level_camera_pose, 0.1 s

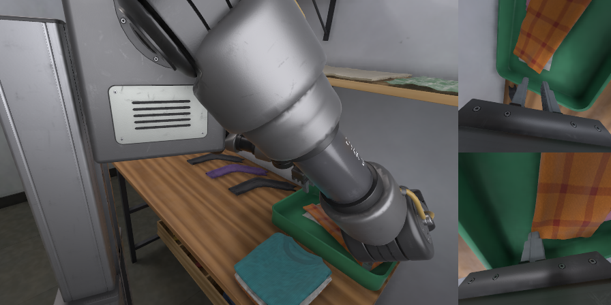R 429 567 503, 16 98 8, 74 -18 65, 0. L 306 449 734, 30 92 27, -69 40 -61, 26. Base. Camera 585, 2 41 91, 100 -5 0
R607642376516598508574482565000 L576612434530592527431540439026 B500500500

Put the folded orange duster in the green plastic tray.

R607642375516598508574483565000 L577612434
